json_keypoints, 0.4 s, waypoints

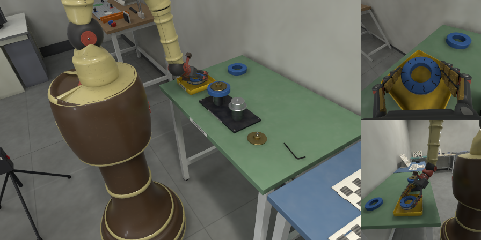R 491 275 49, 45 66 -60, 83 -56 0, 109. Base. Camera 220 -1014 782, 9 78 -62, 97 -20 -11
{"arm": {"points": [437.1, 195.3, 121.6, 437.6, 310.9, 49.6, 544.0, 238.4, 49.1]}, "base": [0.0, 0.0, 0.000]}

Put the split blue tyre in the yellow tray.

{"arm": {"points": [435.2, 193.9, 99.3, 440.6, 306.4, 26.8, 538.6, 238.7, 26.8]}, "base": [0.3, -0.7, 0.000]}
